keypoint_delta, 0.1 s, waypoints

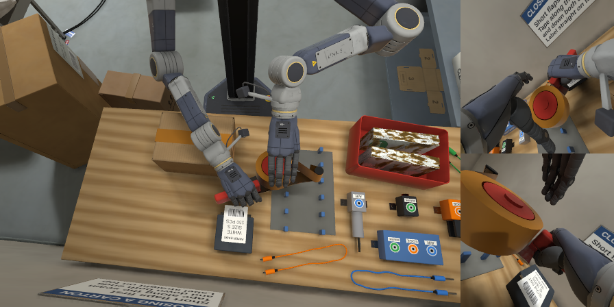R 22 768 108, 29 80 -52, 49 -59 -64, 0, tips 34 66 106, 20 41 79, 6 33 75, -8 27 73, -18 27 72. L 87 673 212, 6 98 -20, 11 19 97, 96, tips 15 31 111, 21 -124 112, 4 -125 113, -13 -125 109, -29 -120 89. Base. Camera 926, -5 94 32, 100 5 0

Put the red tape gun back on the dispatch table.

R499499500502500501502500501t499512491i500496494m500501495r499501496l502499497 L502525497500500500499500499t500497502i500507505m500505504r500504503l501503503 B500500500
